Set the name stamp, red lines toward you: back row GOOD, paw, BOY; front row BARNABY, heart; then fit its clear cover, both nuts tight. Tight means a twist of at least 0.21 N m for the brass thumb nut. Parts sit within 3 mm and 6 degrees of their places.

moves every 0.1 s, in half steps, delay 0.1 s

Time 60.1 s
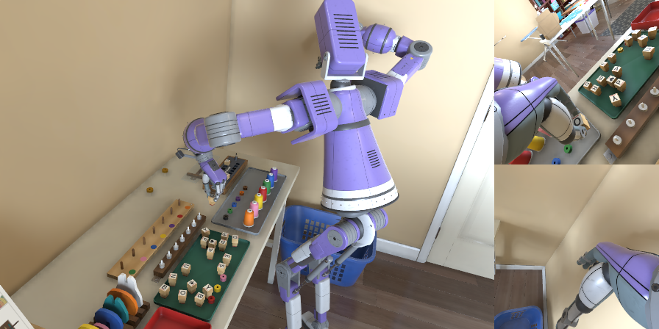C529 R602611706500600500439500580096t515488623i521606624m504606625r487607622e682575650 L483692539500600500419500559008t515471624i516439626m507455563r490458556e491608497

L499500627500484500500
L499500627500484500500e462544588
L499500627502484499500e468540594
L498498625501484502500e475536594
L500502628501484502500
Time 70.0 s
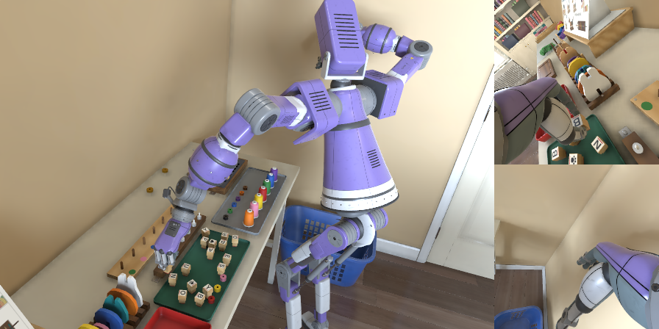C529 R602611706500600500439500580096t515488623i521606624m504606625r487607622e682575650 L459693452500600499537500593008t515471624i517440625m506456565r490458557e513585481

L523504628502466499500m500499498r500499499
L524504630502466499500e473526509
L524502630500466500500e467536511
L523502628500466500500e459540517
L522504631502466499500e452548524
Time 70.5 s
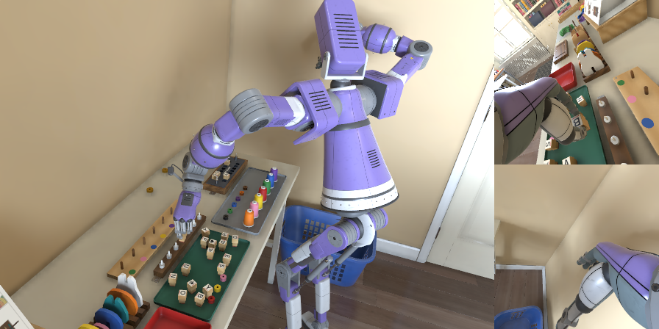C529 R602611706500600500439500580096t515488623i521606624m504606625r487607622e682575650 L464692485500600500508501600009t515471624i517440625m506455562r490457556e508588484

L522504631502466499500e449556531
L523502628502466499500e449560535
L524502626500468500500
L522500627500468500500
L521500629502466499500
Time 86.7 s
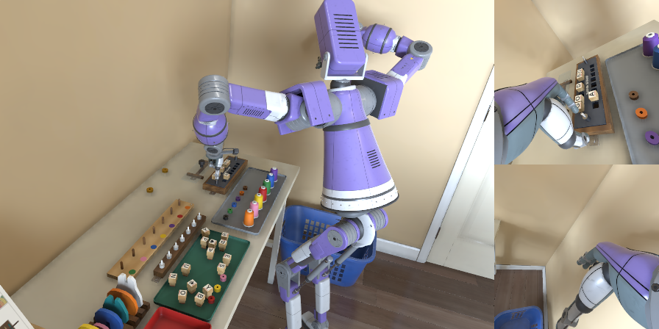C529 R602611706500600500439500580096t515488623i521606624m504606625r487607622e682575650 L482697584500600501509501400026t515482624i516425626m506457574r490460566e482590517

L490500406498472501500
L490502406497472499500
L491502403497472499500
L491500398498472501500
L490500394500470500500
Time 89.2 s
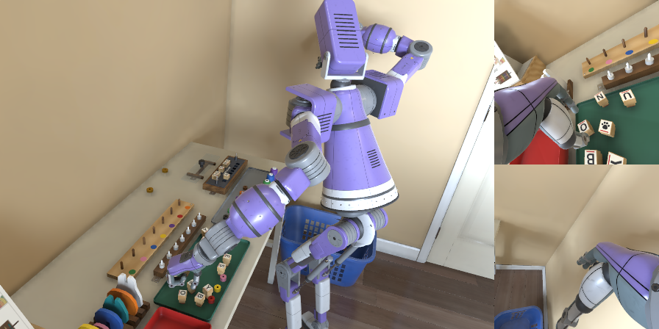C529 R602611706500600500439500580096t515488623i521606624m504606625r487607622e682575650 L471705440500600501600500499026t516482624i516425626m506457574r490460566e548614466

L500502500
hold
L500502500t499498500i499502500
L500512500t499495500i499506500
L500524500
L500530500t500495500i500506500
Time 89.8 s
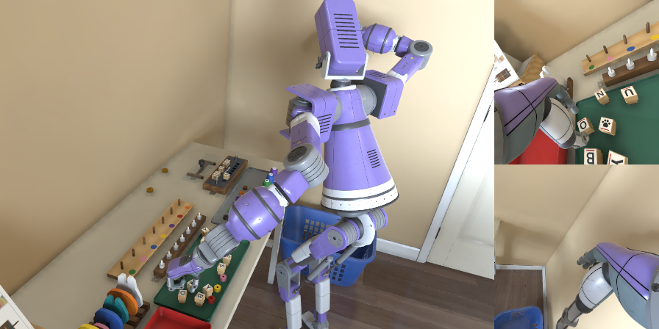C529 R602611706500600500439500580096t515488623i521606624m504606625r487607622e682575650 L471707440500600500600500499023t515480624i515427626m506457574r490460566e548616466

L500526500t500496500i500507500
L500516500t500496500i500507500
Lt500496500i501507500
Lt500496500i501507500
L500500500t500495500i501507500
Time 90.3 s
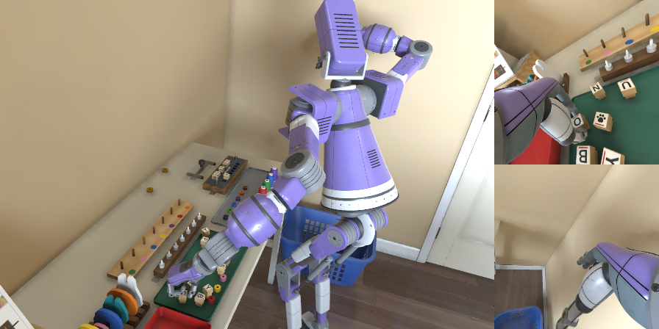C529 R602611706500600500439500580096t515488623i521606624m504606625r487607622e682575650 L471712440500600500600500499011t515473624i515437626m506457574r490460566e547621467

Lt501495499i501506498
Lt501489497i502512495m500500497r500500497
Lt502482494i503517492
Li503516494m500500497r500500497
Lt502481494i503517494m500500497r500500497
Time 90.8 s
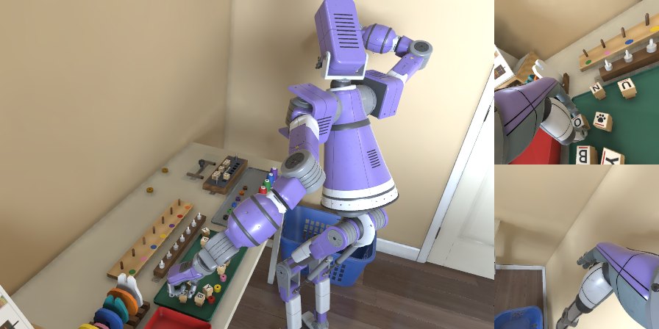C529 R602611706500600500439500580096t515488623i521606624m504606625r487607622e682575650 L471712440500600500600500499008t515472624i516441625m506456572r490460564e547621467

Lm500500497
L500498500t502483495m500500497r500500497
L500478500e508484498
L501450502i502518493m500500497r500499497e510458494
L503420517500508500500e519434493
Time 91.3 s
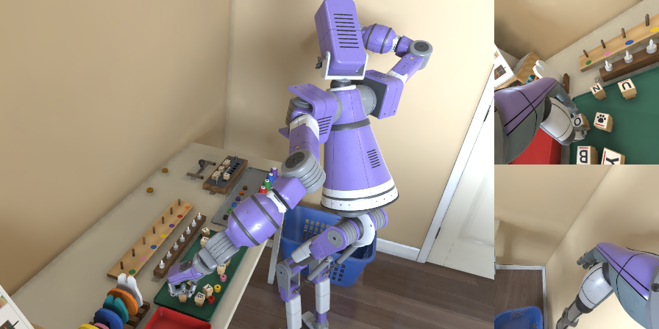C529 R602611706500600500439500580096t515488623i521606624m504606625r487607622e682575650 L471710440500600500600500499008t515471624i517440626m507456568r490460560e547620467

L504400537502520499500e526420496
L505420574502542499500m500500497r500499498e521434499
L508464607500560500500e510462501
L509494625500570500500e501486502
L510500629502574499500m500499499r500499499e487488501
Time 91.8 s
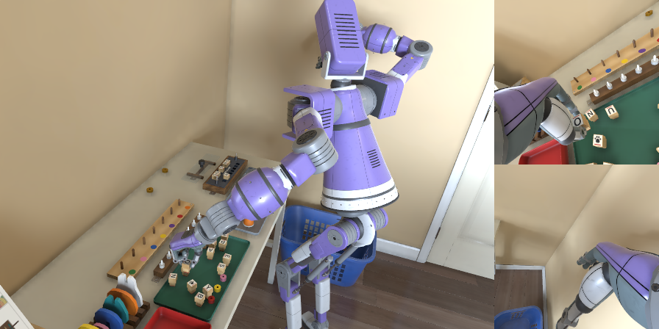C529 R602611706500600500439500580096t515488623i521606624m504606625r487607622e682575650 L472692454500600499596500473008t515471624i517440626m507456564r490458556e552604466

L511500631502576499500e478492502
L510502627503572501500
L512502628503572501500
L510500627502572499500
L510500627500572500500
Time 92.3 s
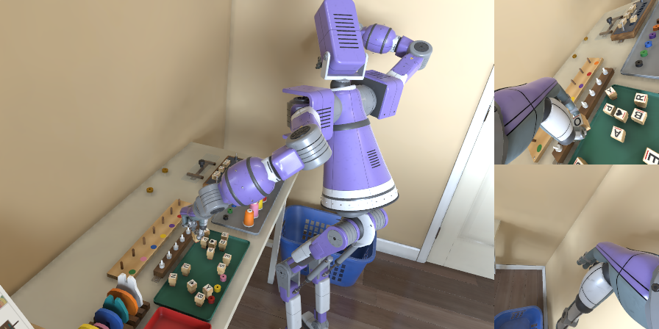C529 R602611706500600500439500580096t515488623i521606624m504606625r487607622e682575650 L474692487500600500560500420008t515471624i517440626m507455563r490457556e546602467

L510500629500574500500e428504513
L509500628502572499500e424510517
L510500629502572499500e410512526
L510500627500572500500e405512536
L510498627500572500500t503483495e400516543
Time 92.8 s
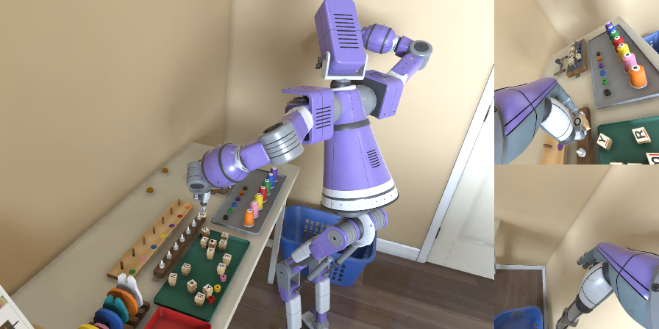C529 R602611706500600500439500580096t515488623i521606624m504606625r487607622e682575650 L477693520500600500499500400008t515471624i517440626m507455563r490457556e527602471

L512500628502572499500e396524555
L510498629502572499500e392526569
L512502628500572500500e393530585
L511500631500572500500e395532600
L510500627500572500500
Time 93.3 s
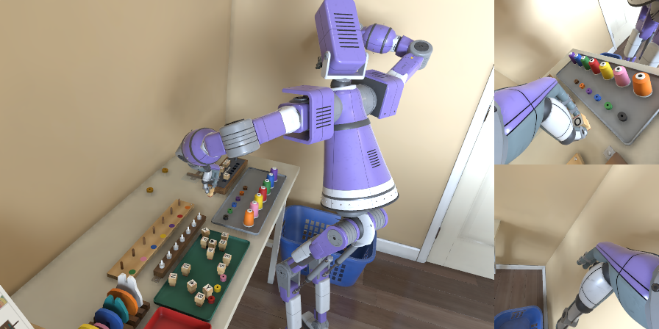C529 R602611706500600500439500580096t515488623i521606624m504606625r487607622e682575650 L479692553500600500438500422008t516471624i517440626m507455563r490457556e500608486

L512500628500572500500
L510498629500572500500
L511500631500572500500
L512500628501572502500
L513500627501572502500e473516670
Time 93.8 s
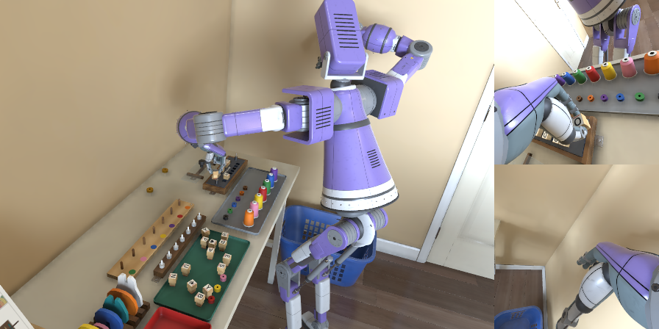C529 R602611706500600500439500580096t515488623i521606624m504606625r487607622e682575650 L482692586500600500403500475008t516471624i517440626m507455563r490457556e479616521

L511498615500564500500
L510500594500552500500
L508506568500538500500
L505514539501522502500
L501528518501512502500
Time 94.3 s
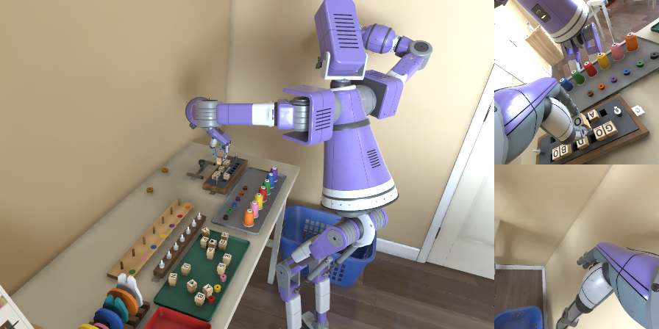C529 R602611706500600500439500580096t515488623i521606624m504606625r487607622e682575650 L484693613501600500404501527008t516471624i517440626m507455563r490457556e476620557

L500542507
L498550501
L499550498
L502534499
hold
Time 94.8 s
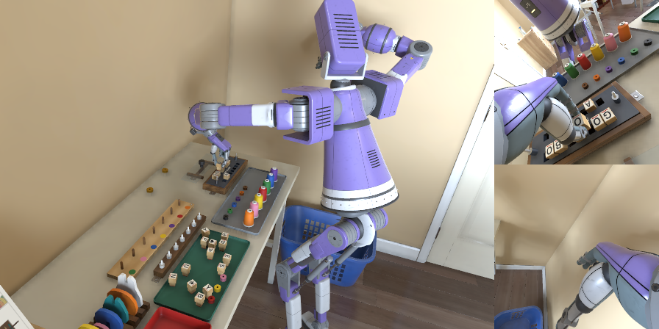C529 R602611706500600500439500580096t515488623i521606624m504606625r487607622e682575650 L484703615500600500405500532008t516471624i517440626m507455563r490457556e479626563

hold
hold
L498500501500498500500
L498504501500496500500
L500508500500494500500
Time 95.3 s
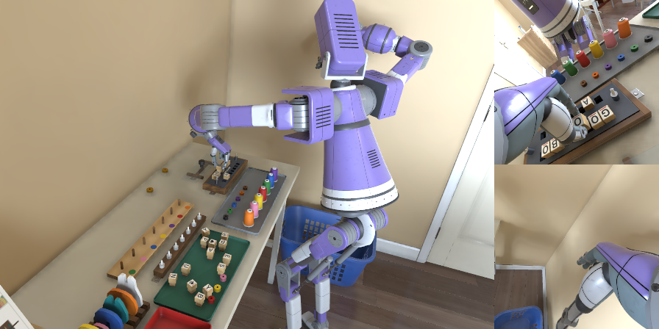C529 R602611706500600500439500580096t515488623i521606624m504606625r487607622e682575650 L484705616500600500405500531008t516471624i517440626m507455563r490457556e479627563

L500510500
L500510500t504483495
L500510500
L500510500
L500510500
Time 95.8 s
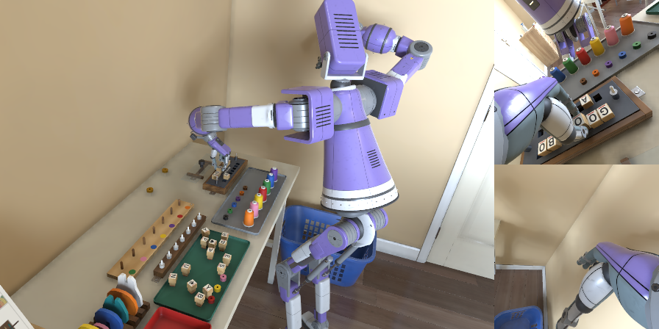C529 R602611706500600500439500580096t515488623i521606624m504606625r487607622e682575650 L484707616500600500404500529008t517471624i517440626m507455563r490457556e479628564

L500512500
L500512500
L499510498
L499510498t501482495
L500510500
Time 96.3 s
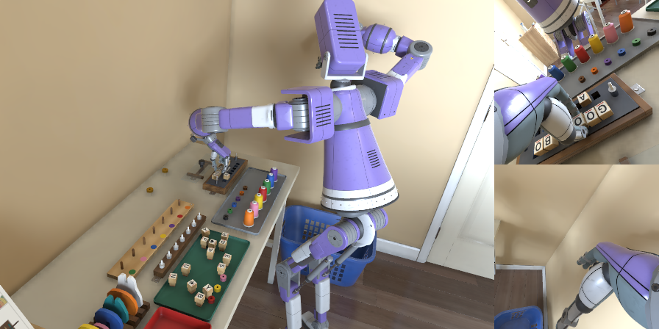C529 R602611706500600500439500580096t515488623i521606624m504606625r487607622e682575650 L484710616500600500404500529008t517471624i517440626m507455563r490457556e480629564

hold
hold
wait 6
Lt502490498i501510497
Lt500499500i500501500
Lt500501500i500499500
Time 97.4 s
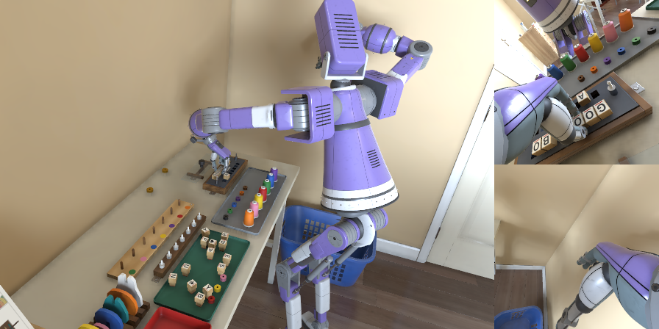C529 R602611706500600500439500580096t515488623i521606624m504606625r487607622e682575650 L484711616500600500404500529009t516472624i517440626m507455563r490457556e480630565

Lt500501500i500498500
L500500500t500502500i500498500
L500496500t500502500i500497500
L500486500t500507500i500489500m500501504r500501503
L500470496t499509500i499487500m500501506r500502506
L498442478t499506500i499490500m500500506r500503507
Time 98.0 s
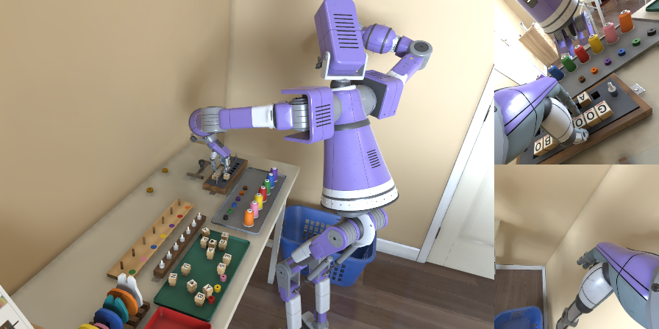C529 R602611706500600500439500580096t515488623i521606624m504606625r487607622e682575650 L484709616500600500404500529019t516478625i516432626m507456565r490458557e480629564

L497424455499502498500t499502500m500500506r500501506
L495442417499506498500m500500505r500500504
L493480387499510498500m500500504r500500503
L493498371500512500500
L493502371500512500500
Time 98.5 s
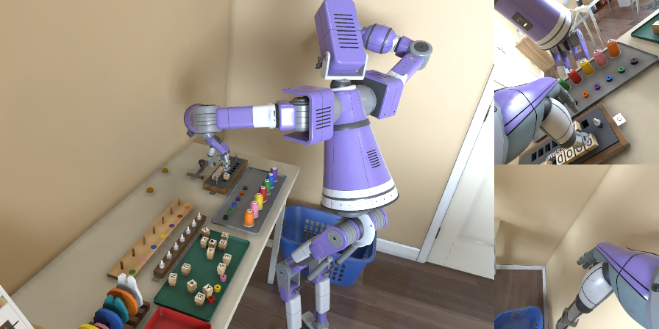C529 R602611706500600500439500580096t515488623i521606624m504606625r487607622e682575650 L483697596500600500406500534026t515482625i516424626m507456573r490460565e475621546

L492502370499510498500
L492500370499510498500
L494500369497510499500
L494500369498512501500
L493502371500512500500
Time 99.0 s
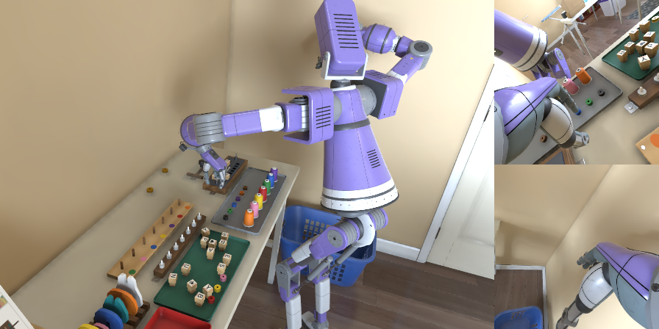C529 R602611706500600500439500580096t515488623i521606624m504606625r487607622e682575650 L482697563500600500409500542026t515482625i516424626m507456574r490460566e480617518

L491502368499510498500
L493500371497510499500
L493500371498510501500
L493500371498510501500e554478430
L494500373500512500500e556484438
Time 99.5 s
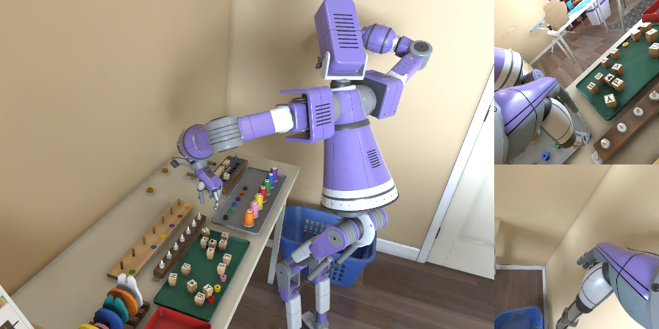C529 R602611706500600500439500580096t515488623i521606624m504606625r487607622e682575650 L480697528500600501414500551026t515482625i516424626m507456574r490460566e492611495

L492500370500512500500e558482442
L492500370498510501500e555480451
L492500370498510501500e549478461
L493502371497512499500e543482470
L492498370498512501500e540482474
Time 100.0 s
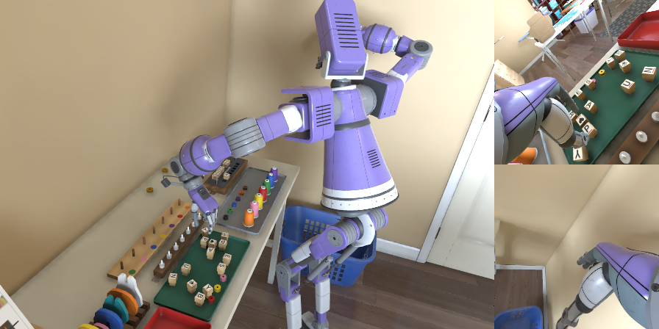C529 R602612706500600500439500580096t515488623i521606624m504606625r487607622e682575650 L478698495500600501419500559026t515482625i516424626m507456574r490460566e506606482

L493498371500510500500e536482478
L493500371500510500500e527490484
L491502372498512501500e521496488
L493512390498510501500e509504495
L495524410498508501500e498512501
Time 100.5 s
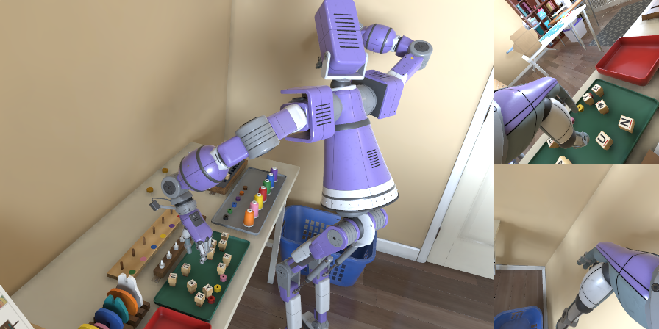C529 R602611706500600500439500580096t515488623i521606624m504606625r487607622e682575650 L477698461500600500426500567026t515482625i516424626m507456574r490460566e515602476

L495538440e485522507
L497544464498504501500e480526510
L496532486
hold
hold
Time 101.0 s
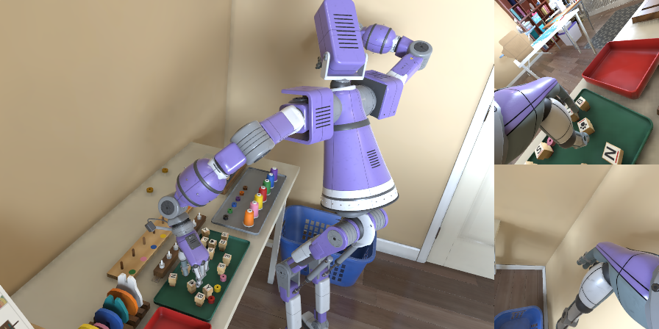C529 R602611706500600500439500580096t515488623i521606624m504606625r487607622e682575650 L476706449500600500428500569026t515482625i516424626m507456574r490460566e512607478

L501500502
hold
hold
L500514500t500494500i499506500
L500526500
L498530501i500506500
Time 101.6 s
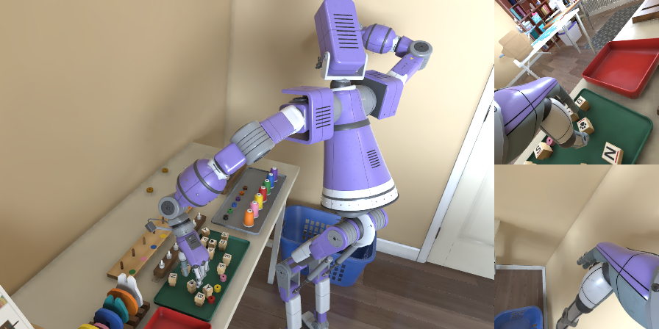C529 R602611706500600500439500580096t515488623i521606624m504606625r487607622e682575650 L476707449500600500428500569024t515480625i515426626m507456574r490460566e511608478

L500526500t500495500i500507500
Lt500495500i500507500
Lt500495500i500507500
L500500500t500495500i501507500
Lt500495500i501507500
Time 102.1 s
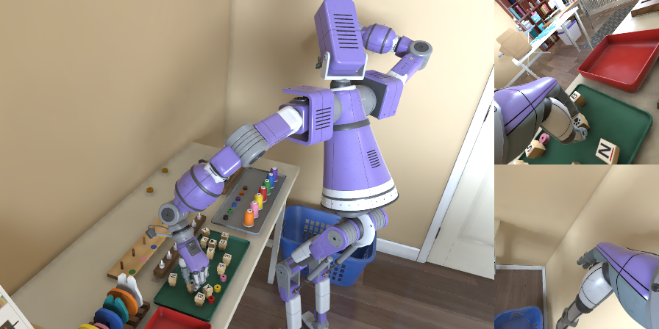C529 R602611706500600500439500580096t515488623i521606624m504606625r487607622e682575650 L476712450500600500428500569011t515472625i515436626m507456574r490460566e508610480

Lt500494498i501507497
Lt501488496i502513495m500500497r500500497
Lt502482494i503518493
Li503517494m500500497r500500497
Lt502482494m500500497r500500497
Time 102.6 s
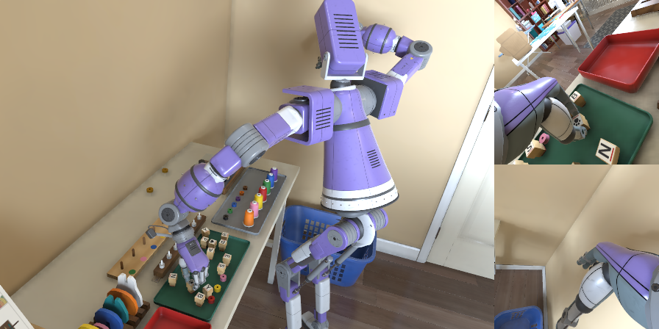C529 R602611706500600500439500580096t515488623i521606624m504606625r487607622e682575650 L476712450500600500428500569008t515471624i515439625m507456572r490460563e508610480

Lm500500497
L500496500m500500497r500500497
L500474500
L502446503m500500497r500499497
L503414521502498499500e543458474
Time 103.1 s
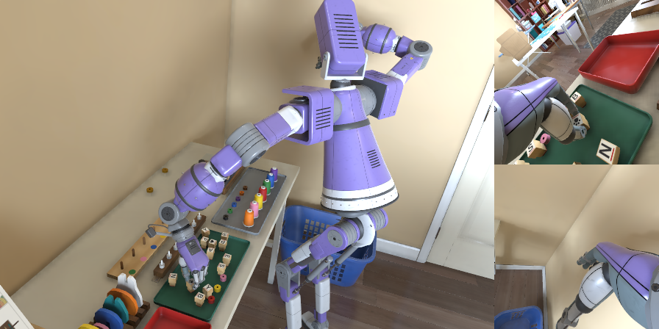C529 R602611706500600500439500580096t515488623i521606624m504606625r487607622e682575650 L476710450500600500428500569008t515470624i516439625m507456568r490460559e509609479

L503400545502496499500e548450476
L506428580500494500500t502483495m500500497r500499498e528462488
L508472611500492500500e501484502
L508496630500490500500e483502510
L507500633500490500500m500499499r500499499e473510514
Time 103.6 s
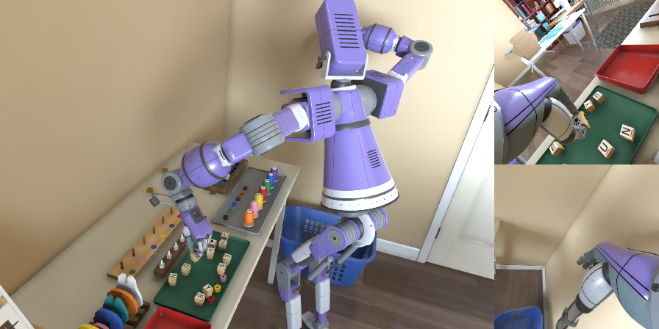C529 R602611706500600500439500580096t515488623i521606624m504606625r487607622e682575650 L477692465500600500425500567008t515470624i516439625m507456563r490458556e517600475

L510502629502490499500e466514518
L511502631502490499500e461520521
L511502631502490499500
L508500630502490499500
L509500628502490499500
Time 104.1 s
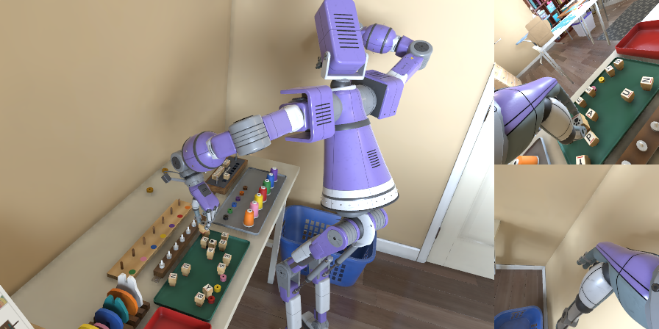C529 R602611706500600500439500580096t515488623i521606624m504606625r487607622e682575650 L479692499499600500420500560008t515470624i516439625m507455562r490457555e508603480

L509500632502490499500
L510500629502492499500
L510500627502492499500
L509500628500490500500
L509500628500490500500
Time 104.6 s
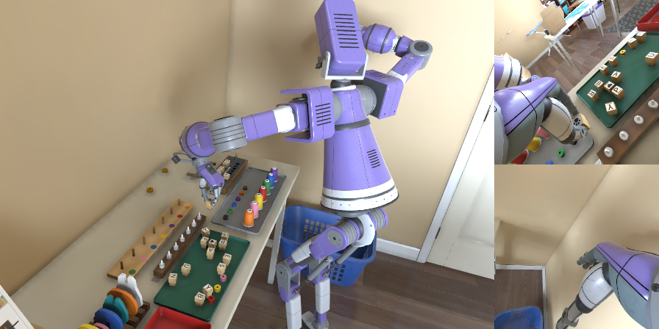C529 R602611706500600500439500580096t515488623i521606624m504606625r487607622e682575650 L482692532500600500415500553008t515470624i516439625m507455562r490457555e493609494

L509500628502490499500
L509500628502490499500
L510500627502490499500e458518597
L510500627500492500500e465516600
L508498626501492502500e473518603
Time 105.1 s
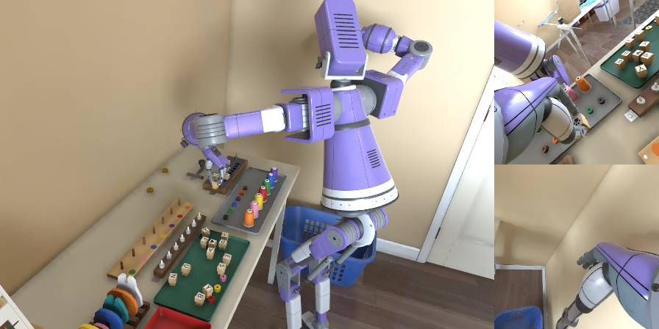C529 R602611706500600500439500580096t515488623i521606624m504606625r487607622e682575650 L484692566500600500411501545008t516470624i516439625m507455562r490457555e480616517

L509500625502490499500e482516602
L509500628503490501500e489516607
L509500628501492502500e499516610
L512502628500492500500e506518615
L510500627502490499500e514514613
